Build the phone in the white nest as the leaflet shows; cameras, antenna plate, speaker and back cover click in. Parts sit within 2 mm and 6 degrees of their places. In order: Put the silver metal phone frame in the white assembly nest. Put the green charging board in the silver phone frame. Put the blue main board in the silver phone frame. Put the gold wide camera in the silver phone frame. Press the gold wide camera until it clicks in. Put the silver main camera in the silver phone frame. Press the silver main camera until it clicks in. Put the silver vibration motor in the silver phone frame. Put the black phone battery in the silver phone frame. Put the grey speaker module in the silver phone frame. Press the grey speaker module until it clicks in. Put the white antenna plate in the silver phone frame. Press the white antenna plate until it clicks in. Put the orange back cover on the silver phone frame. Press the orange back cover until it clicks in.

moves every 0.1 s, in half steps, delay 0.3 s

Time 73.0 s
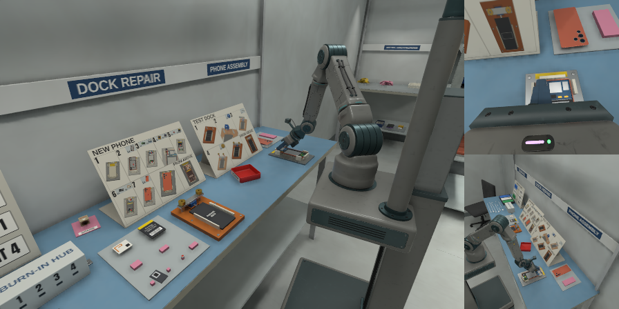C524 R562641586446573542561499579000e601517531

R437478417491490487500
R431494409492488486500
R431502405491488487500
R431502402489488485500
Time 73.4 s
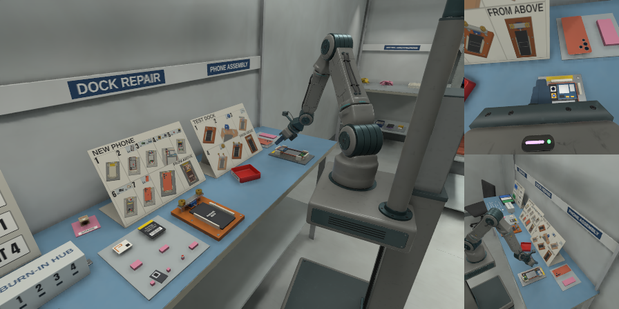C524 R557630579448576539559499581000e601507521

R431502402489490485500
R431500402492488486500
R434502402493488488500e439484443
R435502401493490488524
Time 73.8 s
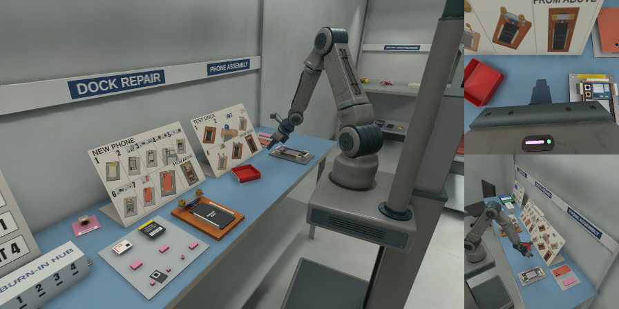C524 R543630559453583529552499585000e592502512

R435502401493490488500
R437500403495490489500
R438500401495490489500
R437500400496488491500
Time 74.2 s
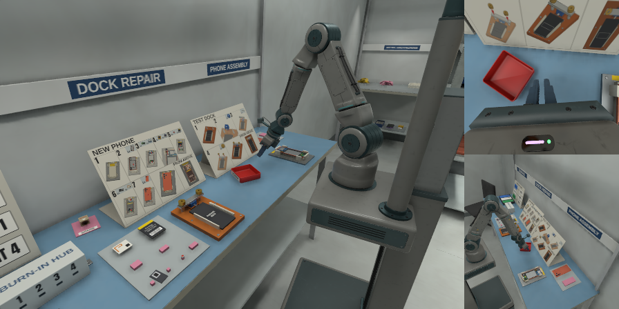C524 R529630539459588522546499589023e580499501

R439500399497488492500
R440502400495490494500
R441502399495490494500
R441502399497490492500
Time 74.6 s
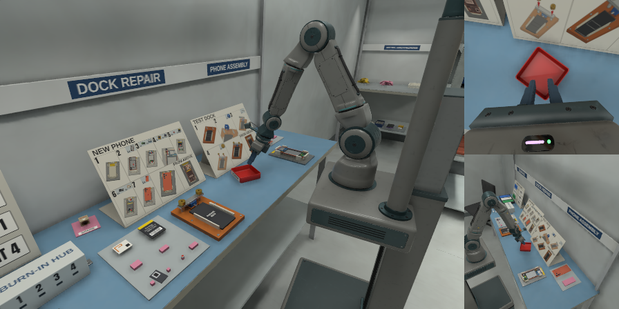C524 R516630519463592516539499592024e572497491

R442500396498488494500
R444500395498488497500
R445500397499490498500
R445500397500490500500
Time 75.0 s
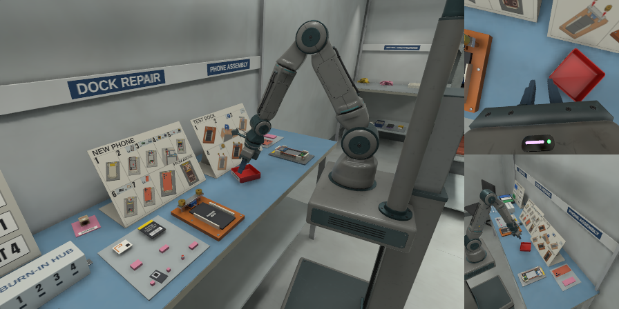C524 R505630499467594512532499595024e565498481

R445500394500490500500e470512435
R448500394500490500500
R449500396500490500500
R448500394500488503500
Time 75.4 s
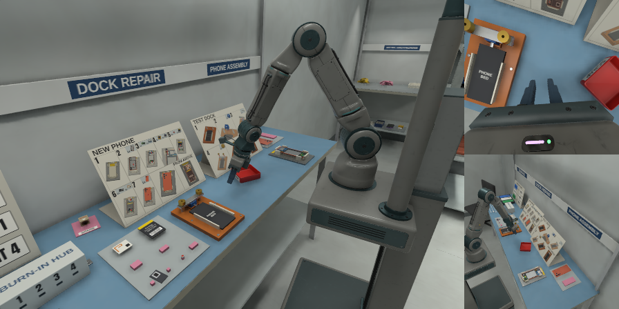C524 R493630477467594509525500597024e559500470

R450500393499488506500
R451500392500490507500
R451498392502490506500
R451498392501490504500
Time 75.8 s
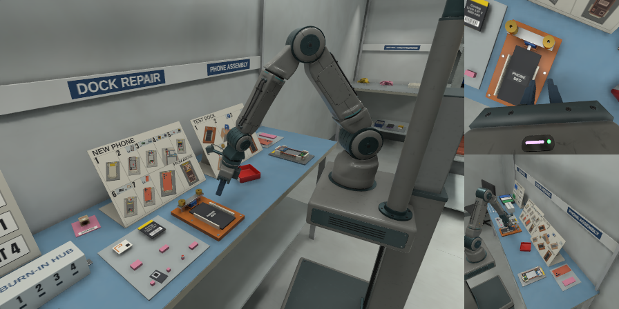C524 R483630456466594506517500598024e553503459

R452500394499490506500
R451500392500490507500
R453500391501488509500e488530432
R454498390500488510500
